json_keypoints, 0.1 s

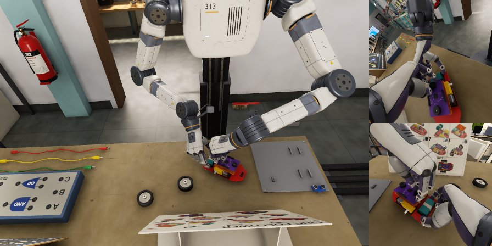R 381 -60 25, 16 51 -84, 96 -27 2, 34, tips 20 14 124, 16 82 125, 6 44 73, -10 40 65, -22 40 58. L 402 -22 68, 0 1 -100, 34 94 1, 1, tips 1 -35 124, 29 -58 126, 6 -45 74, -10 -41 66, -22 -39 60. Base. Camera 932 -107 771, -72 -5 -70, -1 100 -7
{"right": {"points": [361.1, -121.2, 125.8, 354.6, -52.5, 24.0, 406.5, -66.9, 25.2], "thumb": [20.0, 14.2, 123.9], "index": [16.3, 82.4, 125.0], "middle": [6.1, 43.7, 73.2], "ring": [-9.6, 40.0, 65.2], "little": [-21.6, 39.7, 58.5]}, "left": {"points": [402.3, -23.7, 187.7, 405.7, -12.6, 67.9, 398.6, -32.2, 67.6], "thumb": [0.8, -35.4, 124.4], "index": [29.1, -57.8, 125.9], "middle": [6.3, -44.9, 74.4], "ring": [-10.2, -41.4, 66.2], "little": [-21.9, -39.3, 59.8]}, "base": [0.0, 0.0, 0.000]}

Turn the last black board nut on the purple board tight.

{"right": {"points": [360.6, -121.1, 116.9, 353.6, -53.7, 14.5, 403.4, -67.6, 15.0], "thumb": [15.1, 15.4, 123.9], "index": [15.4, 79.0, 125.0], "middle": [6.1, 43.7, 72.5], "ring": [-9.6, 40.0, 65.3], "little": [-21.5, 39.7, 58.5]}, "left": {"points": [403.3, -23.8, 187.1, 408.2, -8.1, 67.2, 397.7, -36.8, 66.9], "thumb": [10.1, -28.3, 124.5], "index": [19.8, -64.9, 125.9], "middle": [6.3, -44.8, 74.5], "ring": [-10.2, -41.4, 65.9], "little": [-21.5, -39.3, 59.3]}, "base": [0.0, 0.1, 0.000]}
